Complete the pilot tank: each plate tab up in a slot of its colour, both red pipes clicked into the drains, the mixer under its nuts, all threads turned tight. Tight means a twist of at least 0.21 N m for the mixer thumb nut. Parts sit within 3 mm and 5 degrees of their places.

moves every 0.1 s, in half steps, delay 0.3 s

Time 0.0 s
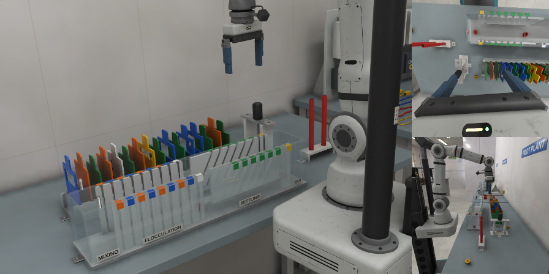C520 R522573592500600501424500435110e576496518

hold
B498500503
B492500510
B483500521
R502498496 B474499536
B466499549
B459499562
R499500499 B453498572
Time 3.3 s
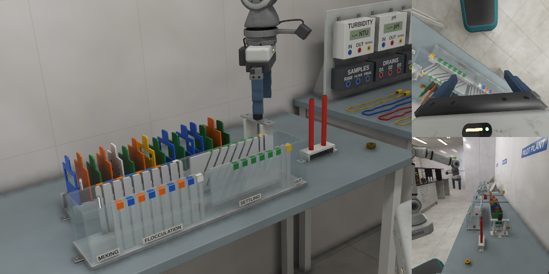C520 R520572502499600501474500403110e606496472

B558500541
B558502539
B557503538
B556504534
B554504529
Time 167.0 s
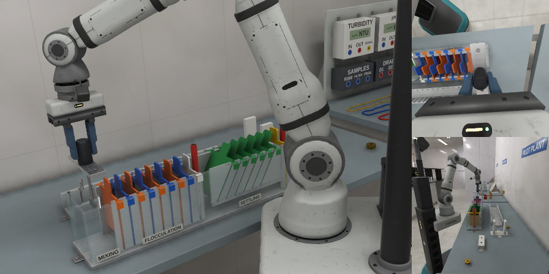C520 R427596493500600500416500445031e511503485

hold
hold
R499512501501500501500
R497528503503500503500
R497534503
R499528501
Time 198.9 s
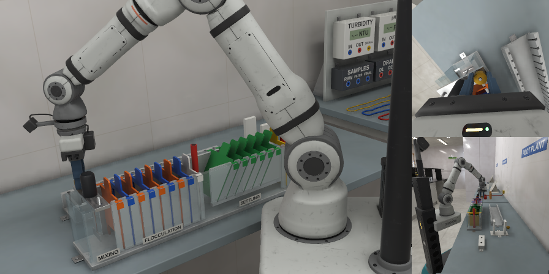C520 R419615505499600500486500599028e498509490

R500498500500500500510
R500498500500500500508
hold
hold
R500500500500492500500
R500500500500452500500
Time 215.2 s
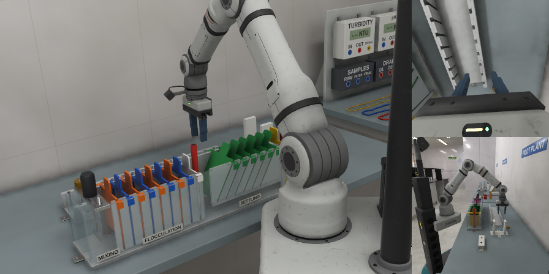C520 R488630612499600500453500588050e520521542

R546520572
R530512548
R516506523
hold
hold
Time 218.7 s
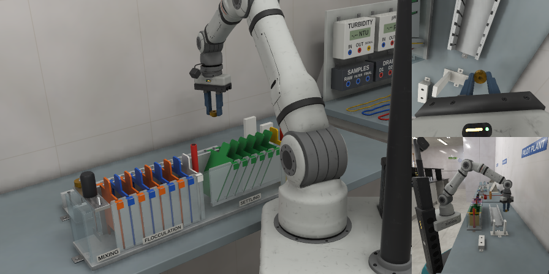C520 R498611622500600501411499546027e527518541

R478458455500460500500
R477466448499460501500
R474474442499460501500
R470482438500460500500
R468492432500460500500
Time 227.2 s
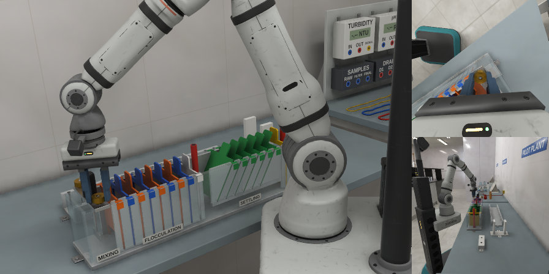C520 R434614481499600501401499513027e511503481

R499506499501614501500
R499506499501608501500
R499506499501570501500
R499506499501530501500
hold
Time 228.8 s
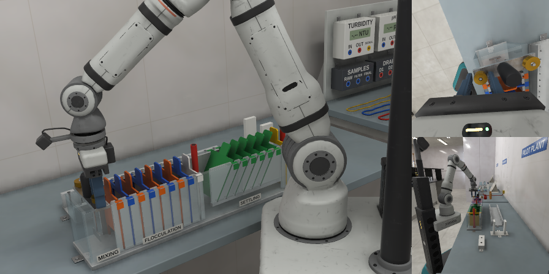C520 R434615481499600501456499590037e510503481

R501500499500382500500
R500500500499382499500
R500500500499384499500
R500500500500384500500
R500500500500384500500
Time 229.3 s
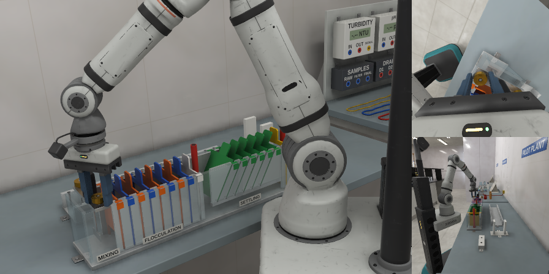C520 R434615481499600501402499519037e510503481

R500498500501382499500
R500500500501382499500
R500500500500384500500
R501500501499384499500
R501498501500384500500
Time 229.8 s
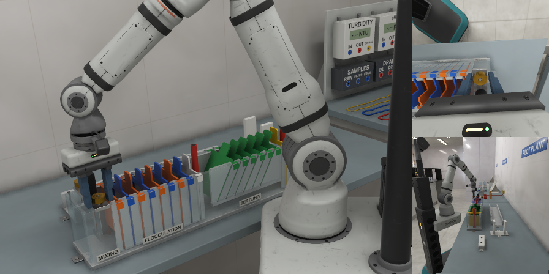C520 R434615481499600501433500426037e510503481

R500500500501382499500
R501500499501382499500
R500500500501384499500
R500500500500384500500
R500500500500384500500
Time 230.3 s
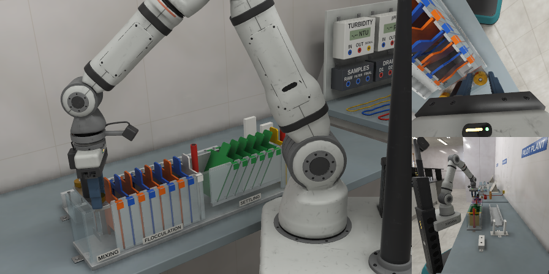C520 R434615481499600501527501404037e510503481

R500500500499384499500
R500500500499382499500
R500500500500382500500
R500500500500384500500
R500498500500384500500
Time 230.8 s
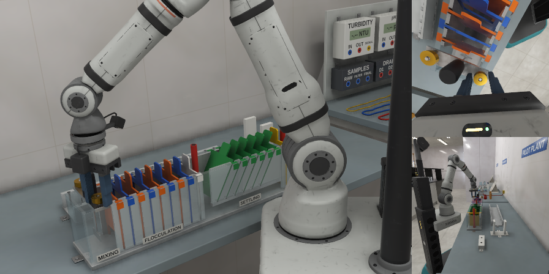C520 R434615481499600500596501472037e510503481

R500498500500384500500
R500500500500382500500
R500500500500390500492
R500500500500422500500
R500500500500458500500
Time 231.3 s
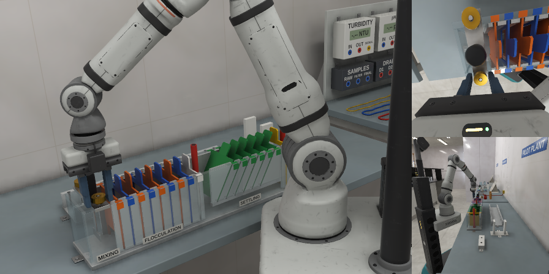C520 R434615481499600501574500567037e510503481

R500500500500490500492
R500500500500516500500
R500500500501558501500
R500500500501594501500
R500500500500616500492
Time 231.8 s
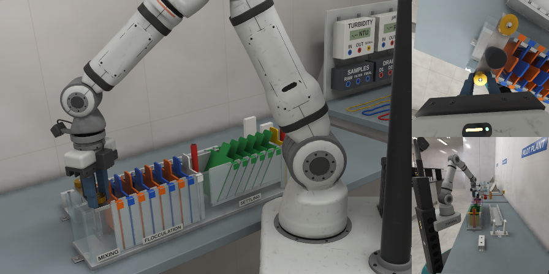C520 R434615481499600501548500587027e510503481

R500500500500620500500
R500500500500620500500
R500500500499620501500
R500500500500620503500
R500500500501620501500
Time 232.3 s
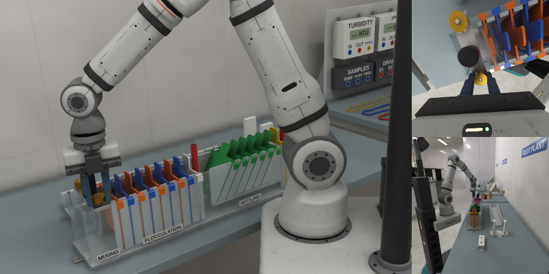C520 R434615481500600501599500513027e510503481

R500500500501620501500
R500498500501620501500
R500498500501620501500
R500498500501620501500
R500498500501620501500
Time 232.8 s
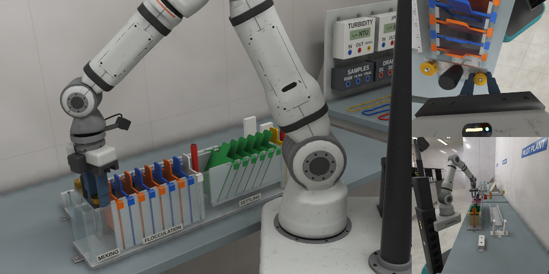C520 R434615481500600501561501421027e510503481

R500498500501620501500
R500498500501620501500
R500498500501620501500
R500498500501622501500
R500498500501622501500
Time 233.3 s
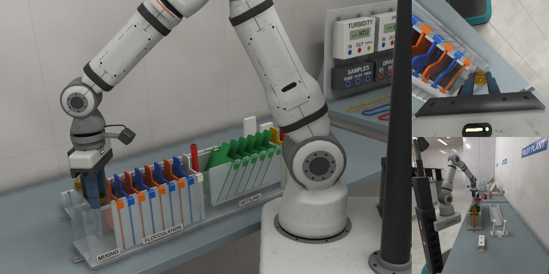C520 R434615481500600500463500407027e510503481

R500498500501620501500
R500498500501620501500
R500498500501620501500
R500498500501620501500
R500498500501620501500
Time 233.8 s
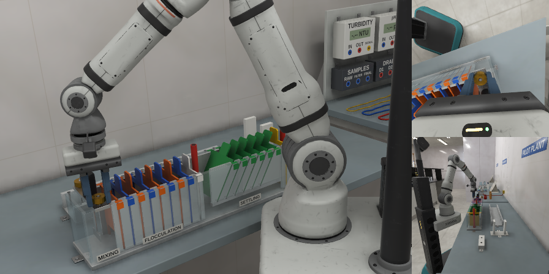C520 R434615481499600501401500486027e510503481

R500498500501620501500
R500498500501620501500
R500498500501612501500
R500498500501574501500
R500498500501532501500
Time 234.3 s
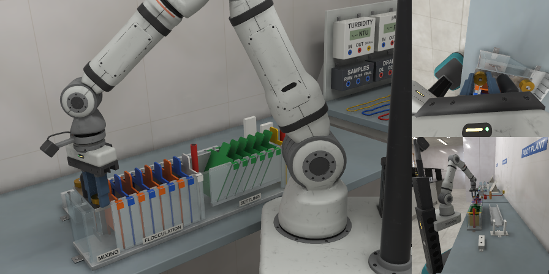C520 R434615481500600500438499579027e510503481

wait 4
R500496500
hold
hold
R500496500501500501510
hold
hold
hold
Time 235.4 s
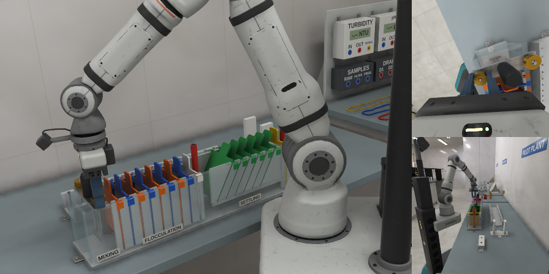C520 R434615481499600500467499595027e510503481

hold
hold
R500500500500474500500
R500500500501430499500
R500500500501396499500
R500500500499382499500
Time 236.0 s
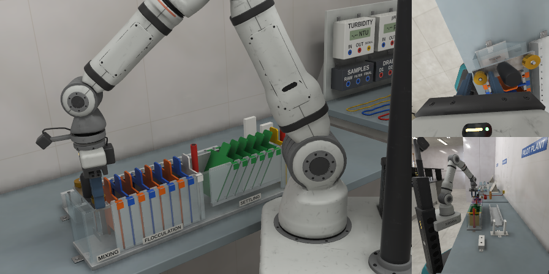C520 R434615481499600501467499594037e510503481

R500500500499380499500
R500500500500380500500
R500500500500380500500
R501498501501380499500
R501498501501380499500
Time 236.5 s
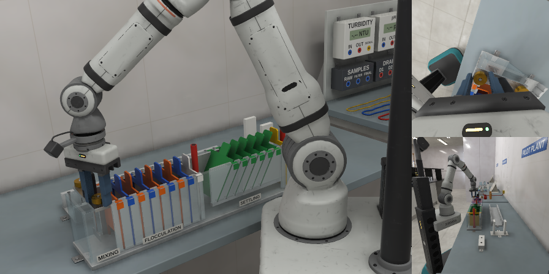C520 R434615481499600501405499531037e510503481

R501500499500380500500
R500500500499380499500
R500500500500380497500
R500500500501380499500
R500500500500380500500
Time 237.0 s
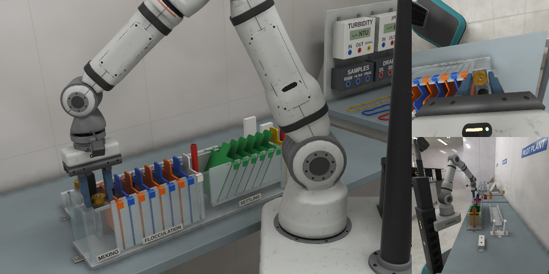C520 R434615481499600501426500433037e510503481

R500498500500380500500
R500500500500380500500
R500500500500380500500
R500500500501380499500
R500498500501380499500
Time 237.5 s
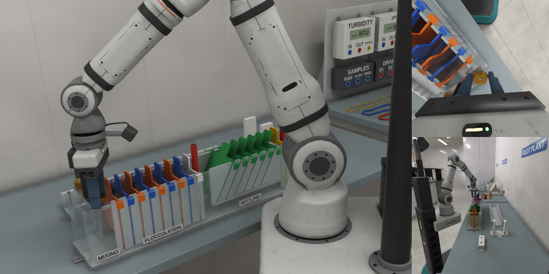C520 R434615481499600501520501402037e510503481

R500500500501380499500
R500500500499380499500
R500500500499380499500
R500500500500380500500
R500498500500380500500
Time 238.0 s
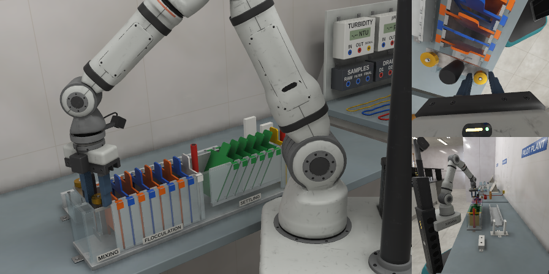C520 R434615481499600501595501469037e510503481

R500498500500380500500
R500500500500380500500
R501500501500400500492
R501500501500438500500
R500500500
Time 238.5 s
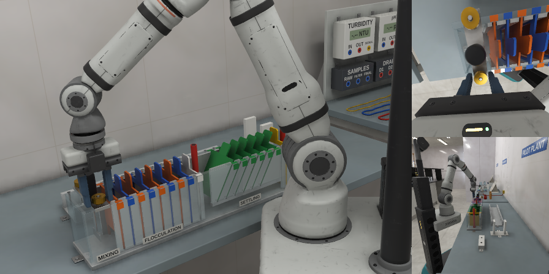C520 R434615481499600501575500566037e510503481

R500500500500502500500
R501500499500536500492
R500500500500578500500
R500500500500608500500
R500500500500618500500
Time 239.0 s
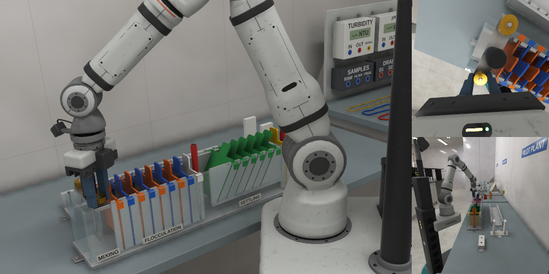C520 R434615481499600501548500588028e510503481

R500498500501620501492
R500498500501620501500
R500498500501620501500
R500498500500620503500
R500498500500620503500
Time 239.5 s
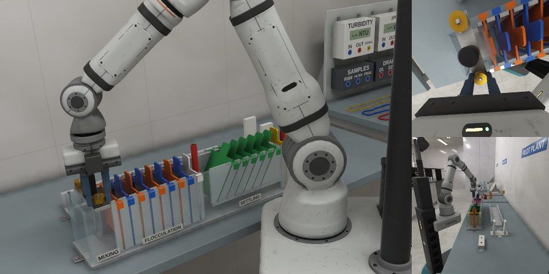C520 R434615481499600501599500513027e510503481

R500498500501620501500
R500498500500620500500
R500498500501620501500
R500498500501620501500
R500498500501620501500
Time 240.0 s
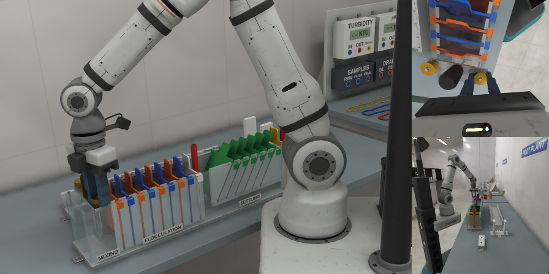C520 R434615481500600501561501421027e510503481

R500498500501622501500
R500498500501622501500
R500498500501620501500
R500498500501620501500
R500498500501620501500
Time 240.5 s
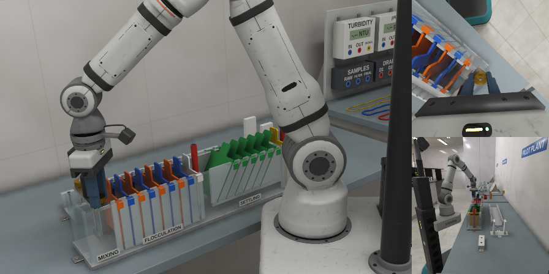C520 R434615481500600501462501408027e510503481

R500498500501620501500
R500498500501620501500
R500498500500620503500
R500498500500620503500
R500498500501620501500
